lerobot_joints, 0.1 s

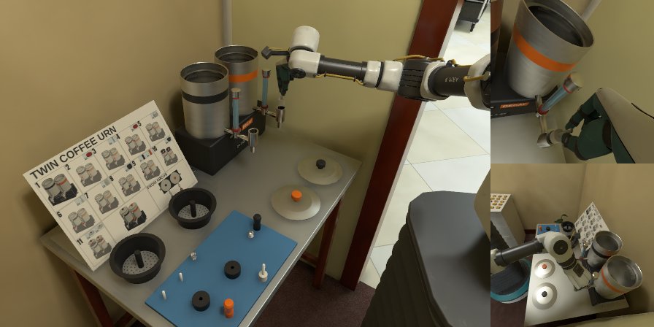R joints 7 63 82 29 -76 66, 398 -687 252, 0 1 -100, 35 -94 0, 0, tips 15 36 124, 16 54 126, 6 44 69, -10 41 61, -21 40 55. Torso joints 450. Base. Camera 390 397 833, 9 -76 -64, -99 -12 1
{"j1.pos": 6.6, "j2.pos": 62.8, "j3.pos": 82.3, "j4.pos": 28.9, "j5.pos": -76.3, "j6.pos": 66.0, "grip.pos": 0, "thumb_x.pos": 15.3, "thumb_y.pos": 36.1, "thumb_z.pos": 124.0, "index_x.pos": 16.2, "index_y.pos": 54.4, "index_z.pos": 125.6, "middle_x.pos": 6.4, "middle_y.pos": 43.9, "middle_z.pos": 68.8, "ring_x.pos": -9.6, "ring_y.pos": 40.9, "ring_z.pos": 61.1, "little_x.pos": -21.3, "little_y.pos": 40.4, "little_z.pos": 55.2, "t1.pos": 449.5, "forward.pos": 0.0, "left.pos": 0.0, "turn_left.pos": 0.0}

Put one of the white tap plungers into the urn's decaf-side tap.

{"j1.pos": 6.9, "j2.pos": 62.4, "j3.pos": 81.3, "j4.pos": 28.3, "j5.pos": -75.5, "j6.pos": 65.4, "grip.pos": 0, "thumb_x.pos": 15.9, "thumb_y.pos": 40.0, "thumb_z.pos": 122.9, "index_x.pos": 17.4, "index_y.pos": 49.8, "index_z.pos": 124.5, "middle_x.pos": 6.4, "middle_y.pos": 43.8, "middle_z.pos": 69.1, "ring_x.pos": -9.6, "ring_y.pos": 41.0, "ring_z.pos": 61.0, "little_x.pos": -21.0, "little_y.pos": 40.4, "little_z.pos": 55.1, "t1.pos": 449.5, "forward.pos": 0.0, "left.pos": 0.0, "turn_left.pos": 0.0}
